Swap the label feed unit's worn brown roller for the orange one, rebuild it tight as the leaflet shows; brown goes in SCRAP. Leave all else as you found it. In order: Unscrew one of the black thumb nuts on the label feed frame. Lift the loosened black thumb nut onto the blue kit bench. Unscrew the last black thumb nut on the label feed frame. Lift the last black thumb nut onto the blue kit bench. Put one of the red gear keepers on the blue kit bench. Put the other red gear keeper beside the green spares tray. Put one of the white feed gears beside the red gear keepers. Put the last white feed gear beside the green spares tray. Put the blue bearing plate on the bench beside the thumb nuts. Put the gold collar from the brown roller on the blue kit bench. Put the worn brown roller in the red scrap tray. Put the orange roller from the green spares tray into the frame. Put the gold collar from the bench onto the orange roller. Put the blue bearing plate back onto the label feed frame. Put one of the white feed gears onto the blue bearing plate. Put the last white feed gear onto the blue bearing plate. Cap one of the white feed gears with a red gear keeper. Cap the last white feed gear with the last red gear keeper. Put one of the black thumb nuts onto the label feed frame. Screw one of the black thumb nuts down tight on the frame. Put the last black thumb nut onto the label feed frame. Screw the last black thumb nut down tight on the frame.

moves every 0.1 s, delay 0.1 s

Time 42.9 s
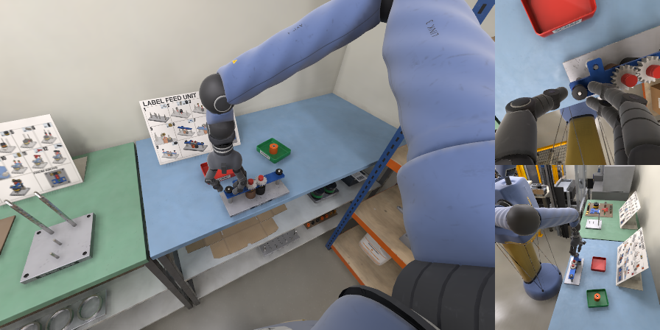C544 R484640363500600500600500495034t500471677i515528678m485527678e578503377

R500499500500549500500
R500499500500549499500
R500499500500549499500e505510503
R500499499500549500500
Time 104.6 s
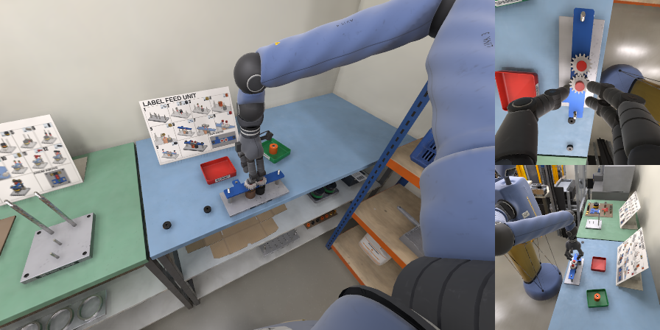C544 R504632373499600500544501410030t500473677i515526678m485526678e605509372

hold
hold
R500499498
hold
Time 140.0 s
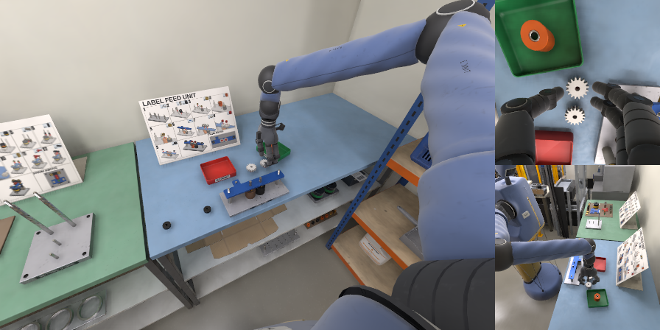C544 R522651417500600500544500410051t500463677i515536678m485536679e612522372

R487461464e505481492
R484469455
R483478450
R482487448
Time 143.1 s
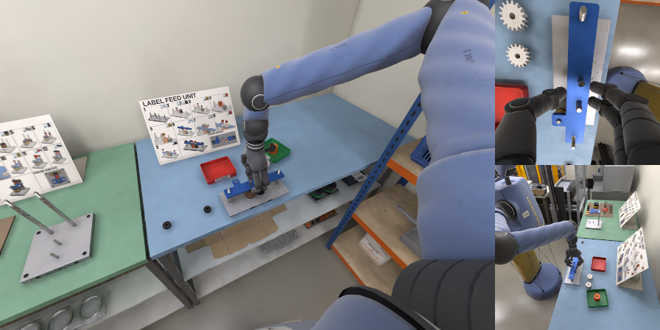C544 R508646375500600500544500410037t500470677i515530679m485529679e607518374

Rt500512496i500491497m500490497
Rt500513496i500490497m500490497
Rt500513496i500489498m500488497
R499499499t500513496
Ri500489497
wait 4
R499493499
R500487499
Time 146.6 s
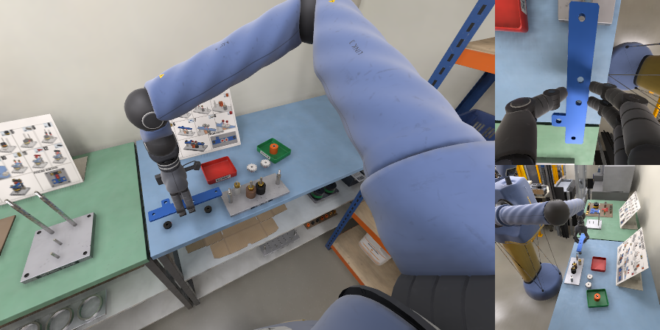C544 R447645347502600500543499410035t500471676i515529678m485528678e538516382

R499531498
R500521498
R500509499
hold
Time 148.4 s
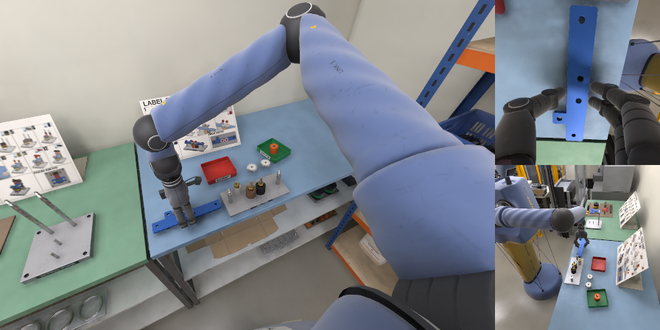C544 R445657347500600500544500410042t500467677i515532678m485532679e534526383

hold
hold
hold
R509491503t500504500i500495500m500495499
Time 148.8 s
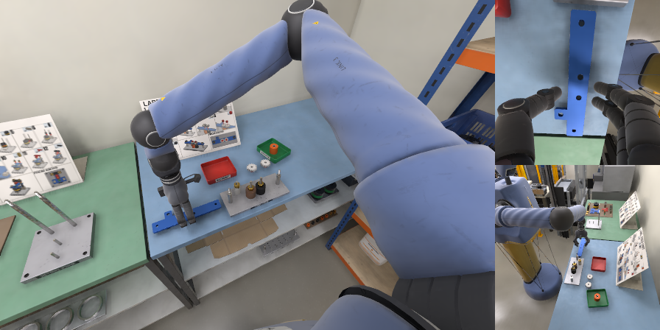C544 R445655347501600500544500410056t500460677i515538678m485538679e535524383

R520482507t500512500i500488500m500487499e526485500
R532472512t500512500i500488500
R539467515t500502500i500498500m500498500
R544464518t500506498i500495499m500495499
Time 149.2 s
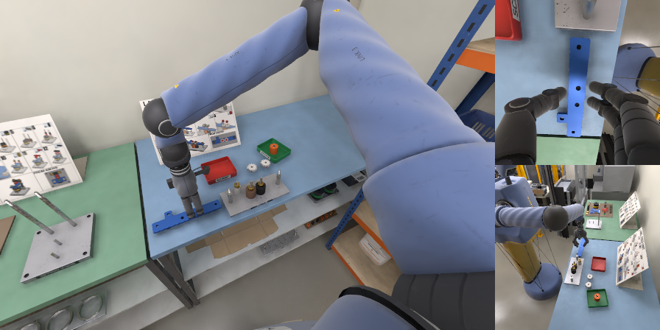C544 R455647351500600500544500410035t500471677i515528678m485527678e544518383

R546463519t500502500i500498500m500499500e560477492
R548469520t500508498i500494499m500494499e562480490
R551477521t500510497i500492498m500493498e564487489
R555487523t500501500i500499500m500500501e564496488
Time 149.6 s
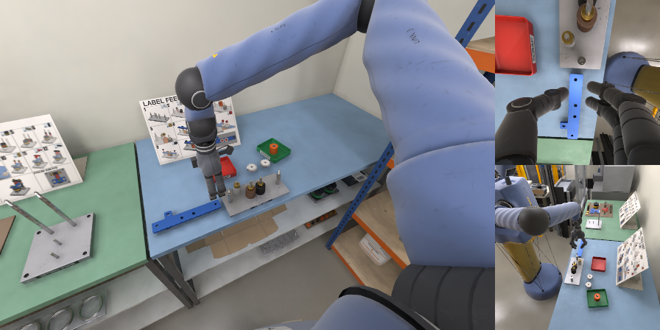C544 R475634360500600500544501410028t500475675i515525678m485525677e569508380

R556494524t500503500i500496500m500497500e563502487
R551499521t500495502i500503501m500503501e557505487
R544499517t500496502m500502501
R531500512
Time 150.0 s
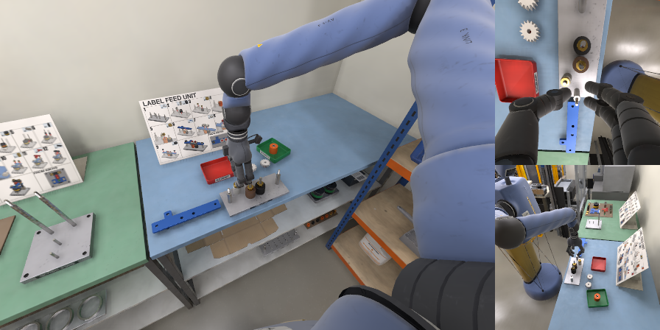C544 R497632369500600500544500410024t500477675i515523677m485523677e595508375

R520501508
R510501504
hold
hold
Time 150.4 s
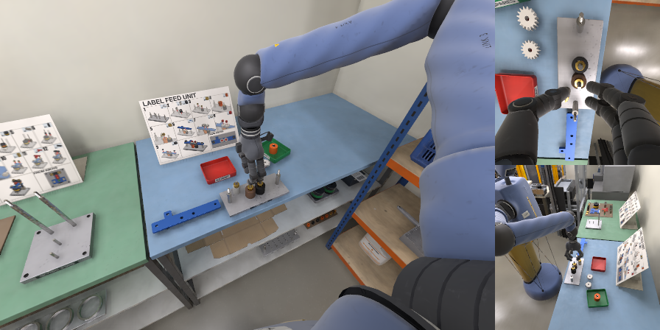C544 R505633373500600500544500410029t500474677i515525678m485525678e605510372

hold
hold
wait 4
R498498498
hold
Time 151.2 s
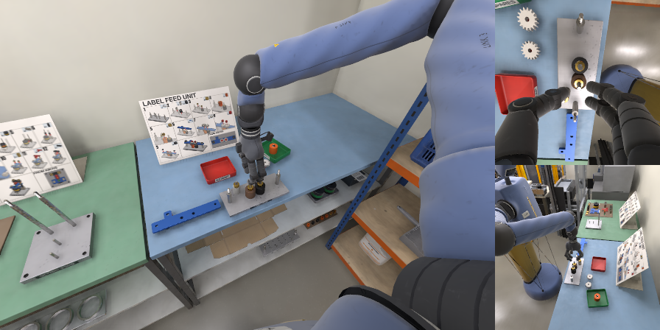C544 R505633373501600500544500410029t500474677i515525678m485525678e605510372

hold
hold
R500509499499499500500
R500520499498499500500
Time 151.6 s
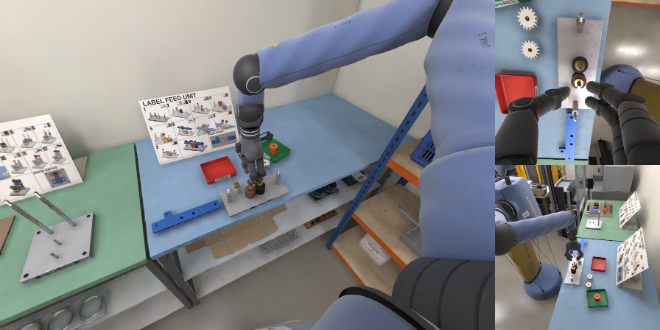C544 R504632373501600500544500410029t500474677i515525678m485525678e605509372

R499526499e497517507
R498525499e497514506
R499522498
R500517498
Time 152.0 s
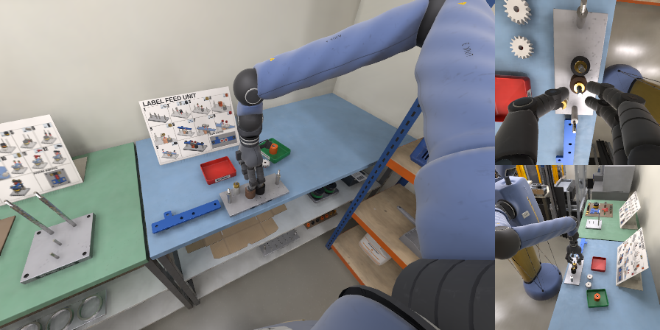C544 R504643373501600498544498410029t500474677i515525678m485525678e602515374

R500509499
hold
hold
R499498498
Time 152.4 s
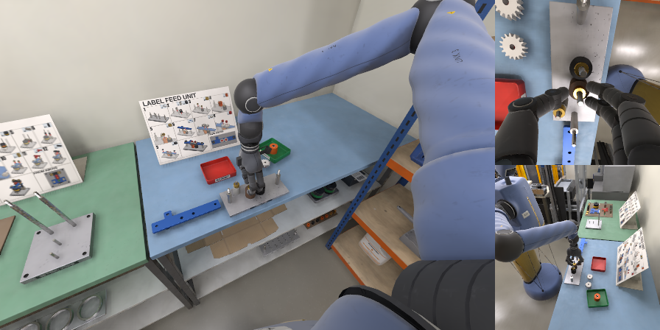C544 R504648373501600498544498410029t500474677i515525678m485525678e602518376

Rt500505500i500497501m500495500
Rt500506500i500490501m500494500
Rt500506500i500490500
Rt500506500i500494500m500494500
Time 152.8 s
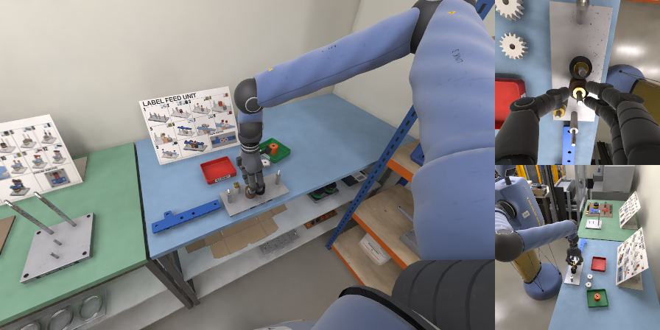C544 R504647373501600498544498410023t500477677i515522679m485522678e602518376

Rt500503499i500498499m500498499
Rt500503499i500497499m500498499
Ri500496498
Rt500504498i500495498m500497499
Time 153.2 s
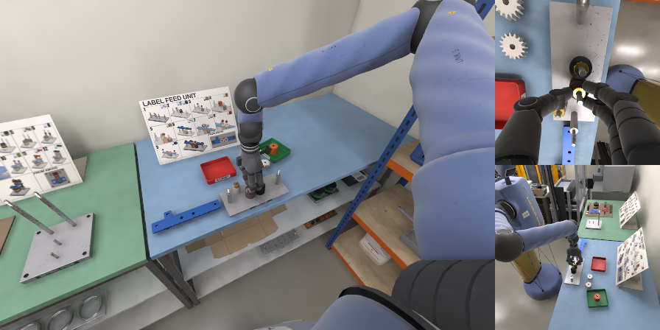C544 R504647373501600498544498410015t500480677i515517679m485518678e602518376

Rt500504499
hold
Rt500503499i500496499
hold
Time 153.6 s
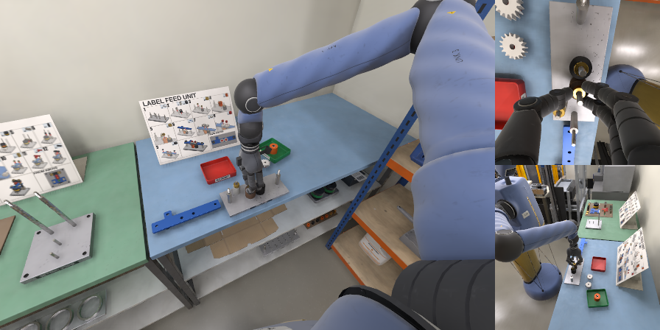C544 R504648373501600498544498410014t500481677i515517678m485518678e602518376

hold
R499494499
R499490499
R499488499
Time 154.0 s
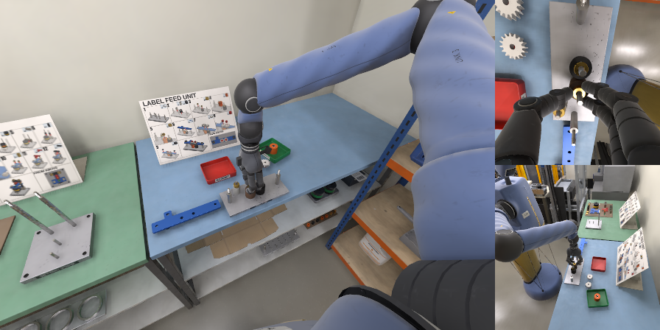C544 R504647373501600498544498410014t500481677i515517678m485518678e602518375

R499488499
R499488499
R499489499t500504499i500495499
R500489499i500495498
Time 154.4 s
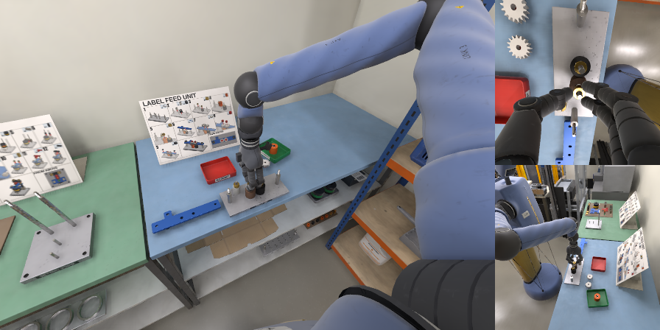C544 R504642373500600498544498410014t500481677i515517678m485518678e603516374

R500489499t500505498i500494498
R499488499e503493497
R499488498e502492497
R499488498t500504499i500495499
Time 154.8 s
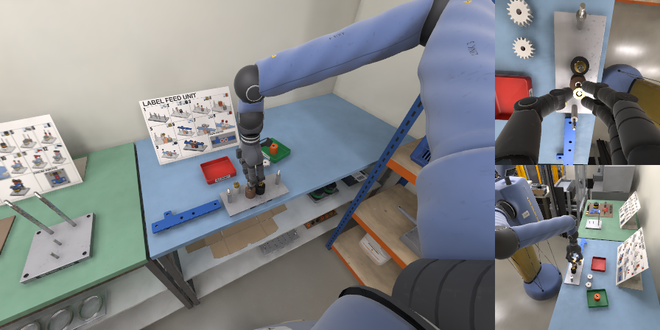C544 R504638373500600498544498410013t500481676i515516678m485518678e604513373

R499490499t500501500i500498500
R499493499
Rt500501500m500499500
Rt500499501i500501501m500501501
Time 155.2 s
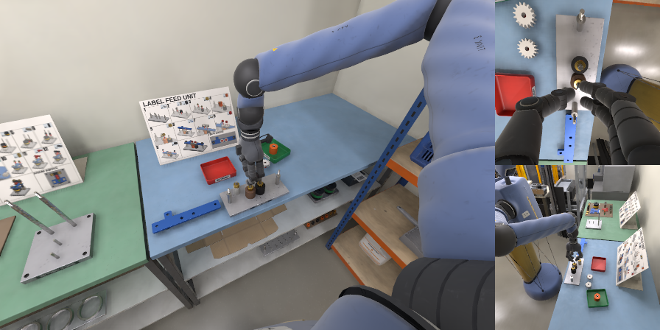C544 R504635373500600498544498410007t500485675i515512677m485516677e604511373

Rt500502500i500499500m500499500
Rt500502499i500499499
R499495499501500501500t500499499i500502499m500501499
R500491498502500501500t500492500i500508500m500506500
R500492498t500488502i500513501m500510501
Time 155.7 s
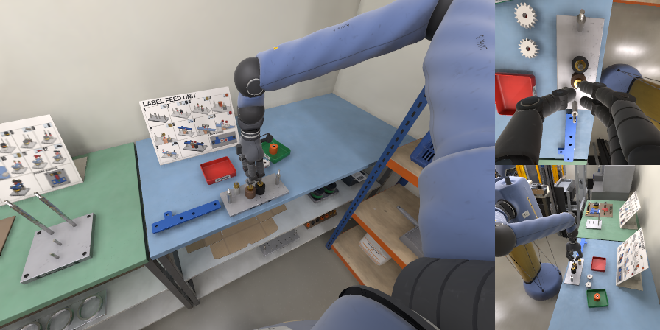C544 R504634373500600499544499410006t500485675i515513677m485516677e605511372

hold
Rt500494501
hold
hold
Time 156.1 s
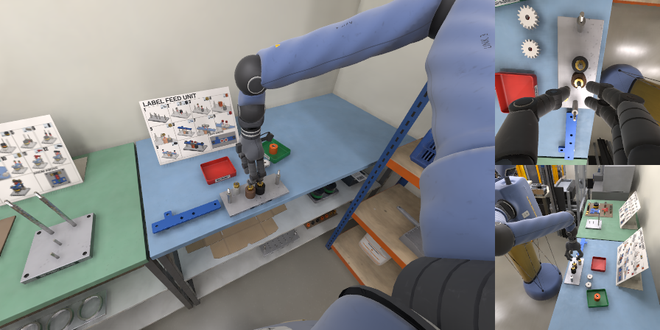C544 R504633373500600500544500410028t500474677i515524678m485524678e606510372

hold
hold
R499509499
R499520499499500499500
R499526499
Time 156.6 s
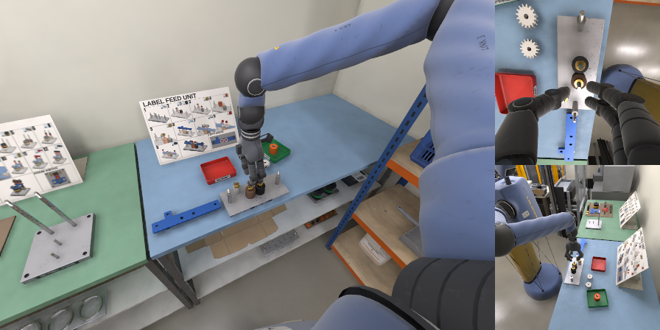C544 R504636373500600499544500410029t500474677i515525678m485525678e605511372

R499525499e495515506
R500522498500500500500
R500517498
R499509499
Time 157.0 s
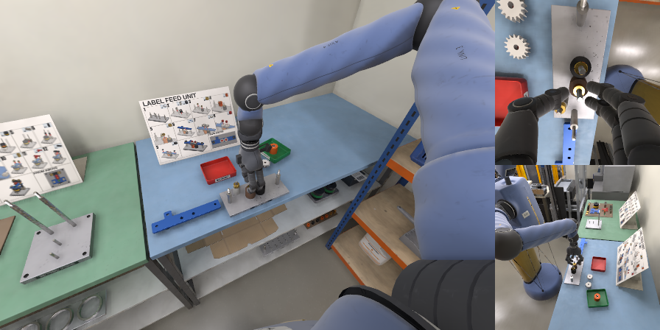C544 R504646373501600498544498410029t500474677i515525678m485525678e602517375

R499502499
hold
hold
Rt500509500i500491500m500492500
Rt500502500i500498500m500499500
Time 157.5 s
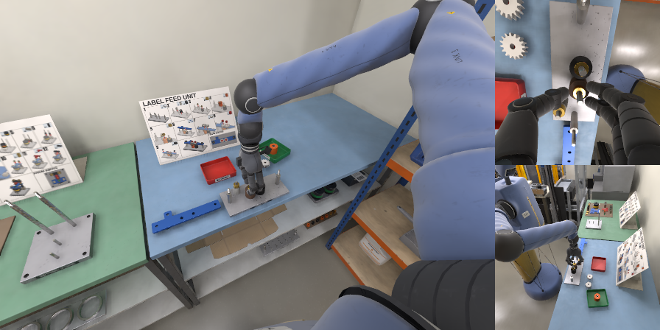C544 R504648373501600498544498410029t500474677i515525678m485525678e602519376

Rt500505499i500496499m500496499
Rt500505500i500495500m500495500
Rt500505500i500495500m500495500
Rt500504500
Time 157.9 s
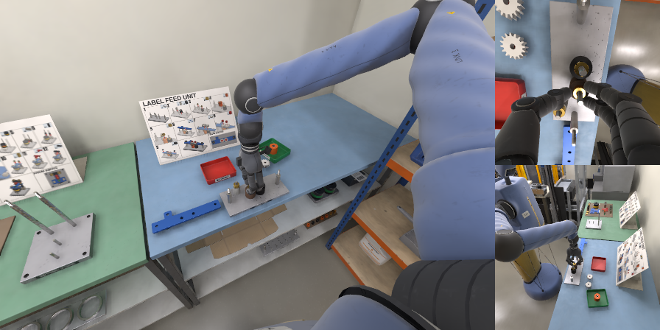C544 R504648373501600498544498410018t500479676i515520678m485520678e602519376

Rt500501500i500499500m500499500
Rt500504498i500497499m500498499
Rt500505498m500497499
Rt500506498i500495498m500496499
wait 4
R500495499
R500491499
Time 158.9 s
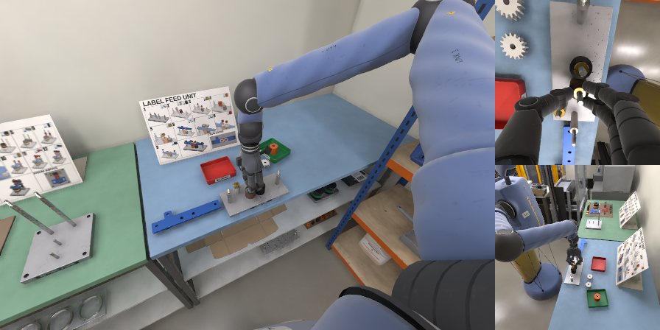C544 R504648373501600498544498410013t500482677i515517678m485518678e602519376

R499488498
R499488498
R499488499
R499489499
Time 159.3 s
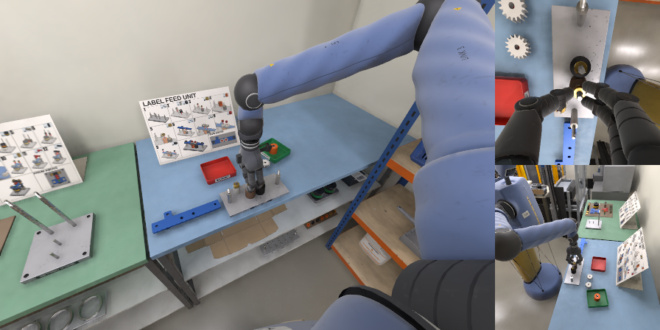C544 R504644373500600499544499410013t500482677i515517678m485518678e603517375

R499489499
R500489499
R500488499e502494497
R499488498e502493497
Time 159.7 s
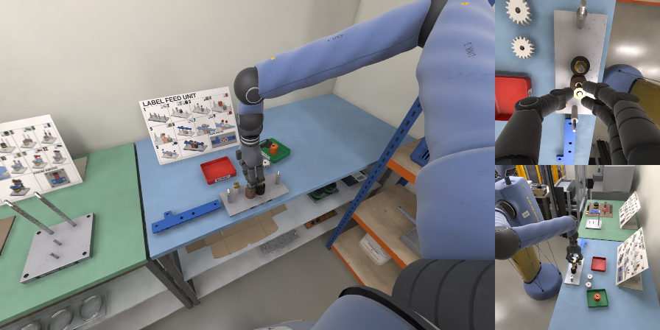C544 R504640373500600498544498410013t500482677i515517678m485518678e604514374

R499488498t500504498i500497499e502494497
R499490499t500503499
R499492499
hold
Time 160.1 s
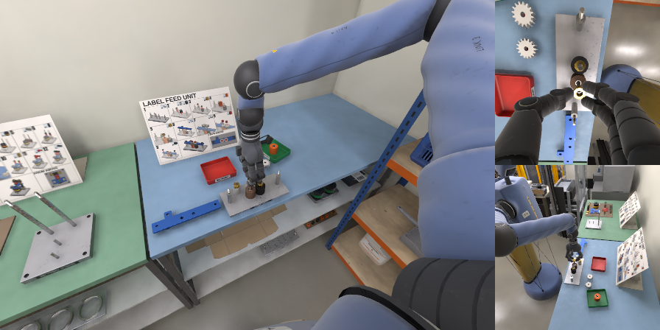C544 R504636373500600499544498410013t500482676i515517678m485518678e604511373

Rt500504499m500497499
hold
R501498500
R507494505
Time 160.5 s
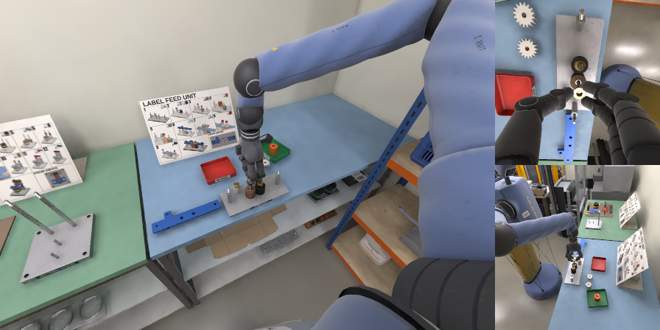C544 R504635373500600498544498410013t500482677i515517678m485518678e604511373

R515489512
R525490521
R534495529501500500500e532505486
R540499534e535506484
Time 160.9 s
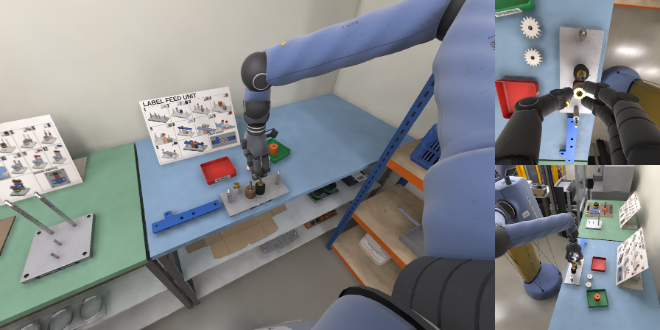C544 R511632378500600498544498410013t500482677i515517678m485518678e611511370

R542499537501500500500e534508484
R542499537501500500500e533509484
R542502536t500505498m500496498e529510486
R539513534t500506498e523514490
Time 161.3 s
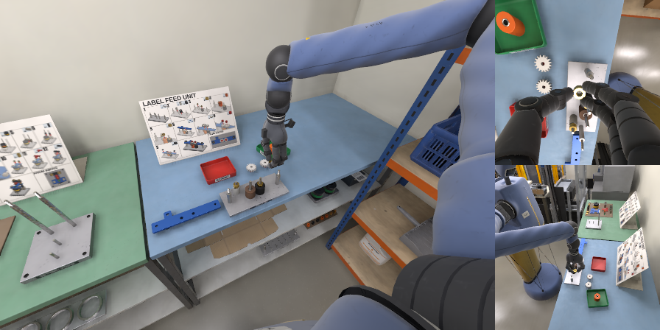C544 R527632394499600499545499410013t500482677i515517678m485518678e625513363

R535525530502500499500e518517494
R527538523i500496499e510523500
R518546516t500505498e506525504
R511546509e500524507
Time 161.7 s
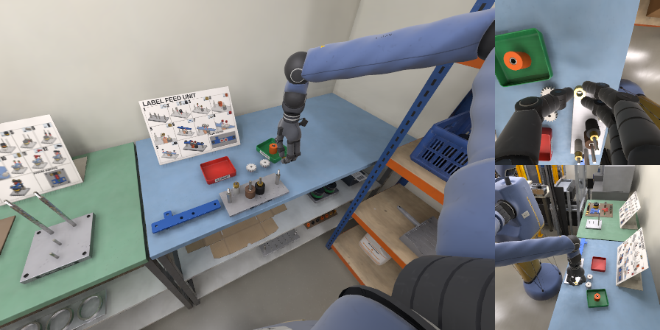C544 R542642407499600499545500411013t500482677i515517678m485518678e633520360

R506539504
R501528501e501525505
R499519499e505525502
R500509499t500504498i500497499e505517500
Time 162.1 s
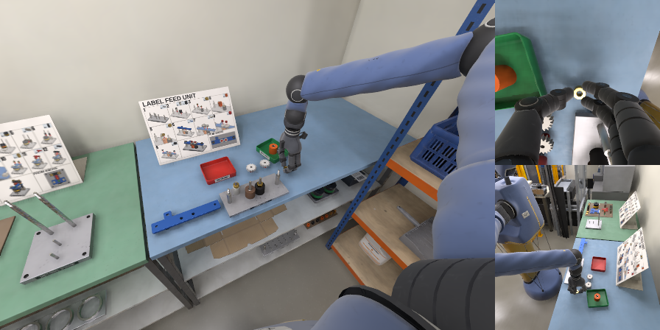C544 R546659410500600500545500411013t500482677i515517678m485518678e632529363

Rm500497499
R499499498t500504499
Rt500504499i500498499
hold
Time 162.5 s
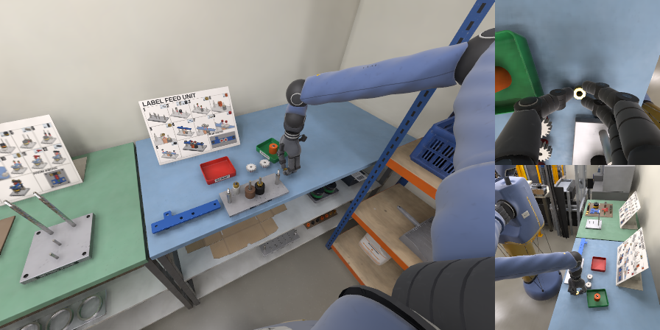C544 R546662410500600500545500411013t500482676i515517678m485518678e633533363

hold
Rt500502500i500499500m500499500
R499498499t500499500i500499500m500499500
R499497499t500498500i500501500m500501500
R499496499t500497500i500503500m500503500
R499489499t500496500i500504500m500504500
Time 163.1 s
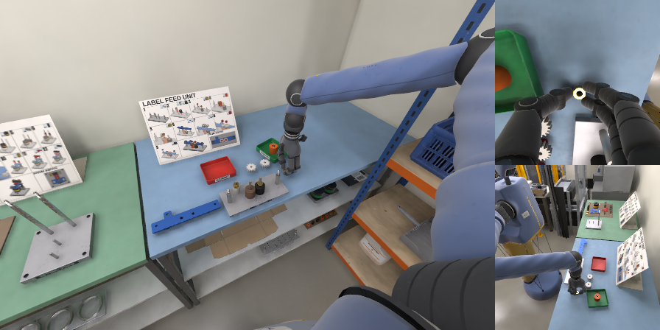C544 R546662410500600500545500411015t500480677i515518678m485518678e633533363

R500483499t500494500i500507500m500507500
R500485499i500505500m500505500
Rm500503500
hold
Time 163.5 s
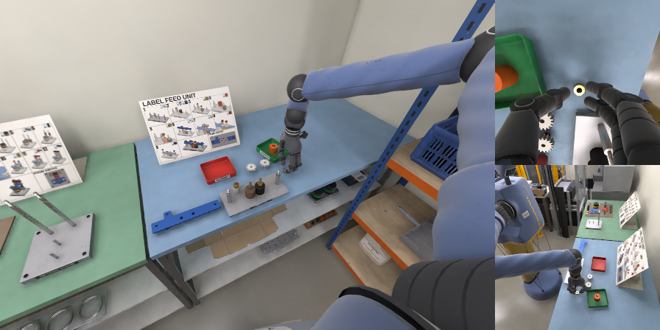C544 R546657410500600501545501410027t500475677i515524678m485524678e634531362

hold
R496486496t500496500i500504500m500503500
R493472493t500488500i500512500m500512500
R489456490t500488500i500512500m500512500e502482495
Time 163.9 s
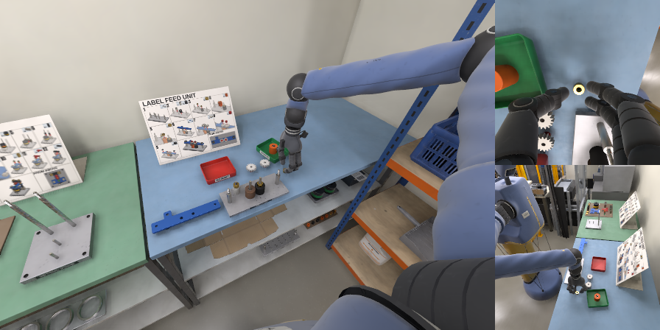C544 R545655410500600500545500411030t500473677i515525678m485525678e634530362

R486450487e500477495
R476450479e493476499
R467458471e486476503
R458474463e475471508
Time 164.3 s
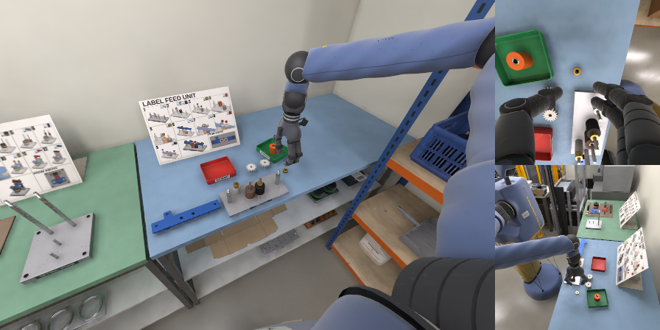C544 R539637404499600501545501410053t500462677i515537678m485537678e634521360

R453488458499500500500e468475512
R452496456e466485515
R452499456e465494517
R457500460e467496516
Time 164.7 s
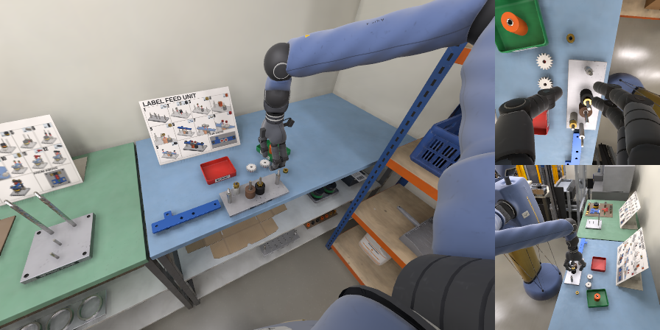C544 R522630388500600501544501410054t500461677i515537678m485537678e621511365

R463501466e470498514
R473505475e478502511
R482508483
R491505491
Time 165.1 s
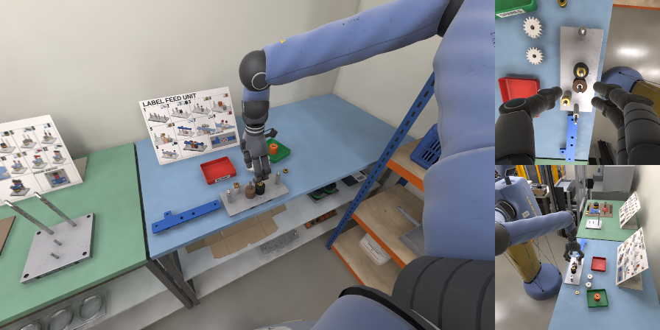C544 R507631374500600501545501410054t500461677i515537678m485537678e608509371

hold
hold
hold
hold
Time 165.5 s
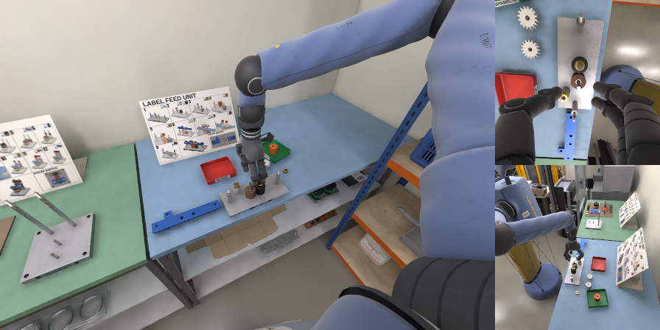C544 R505633372500600501544501410054t500461677i515537678m485537678e605510372

hold
hold
R499509499
R499519499
R499525499
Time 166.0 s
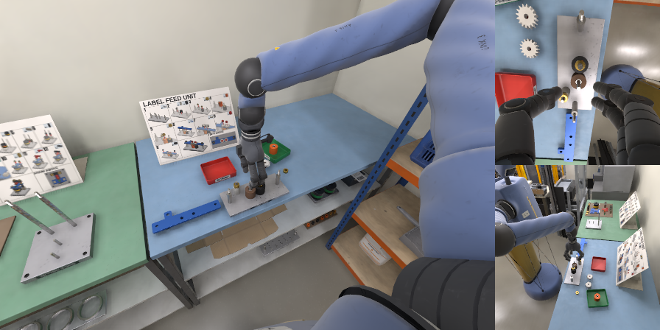C544 R505636372500600500544500410054t500461677i515537678m485537678e605511372

R500524499500500500500
R500525498e497515505
R500525498
R499522498
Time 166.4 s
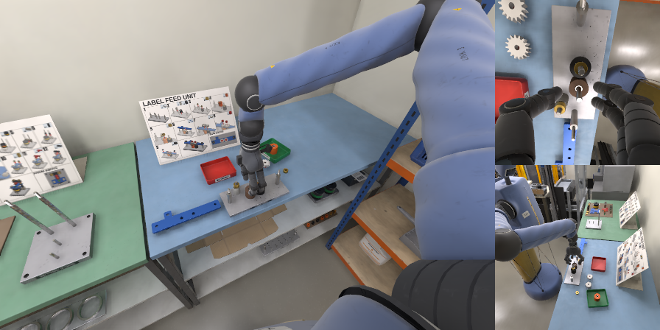C544 R504646372500600500545500410054t500461677i515537678m485537678e603517375

R500516499
R500509499
hold
hold
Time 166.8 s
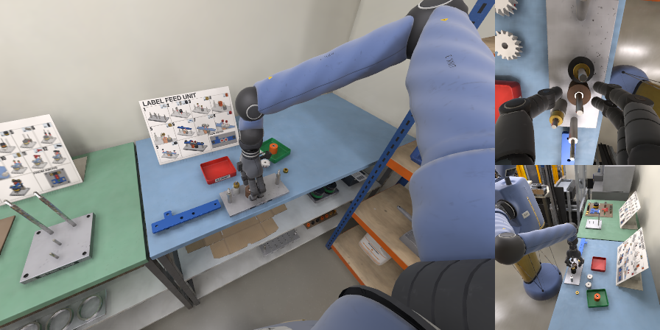C544 R505653372500600500545500410054t500461677i515537678m485537678e602522376

hold
Rt500509500i500491500m500491500
R499499499t500513500i500487500m500488500
R499500499t500512500i500487500m500488500
Rt500504499i500497499m500497499
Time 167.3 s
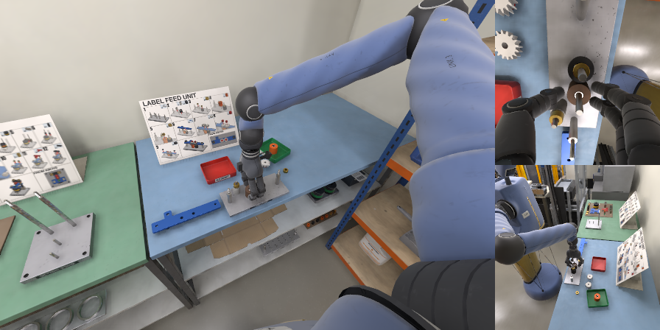C544 R505653372500600500545500410041t500468677i515531678m485531678e602522377

Rt500505498i500496499m500497499
Rt500508497i500494498m500495498
Ri500494498
Rt500508498i500493498m500494499
hold
hold
R499500499
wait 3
R500489498
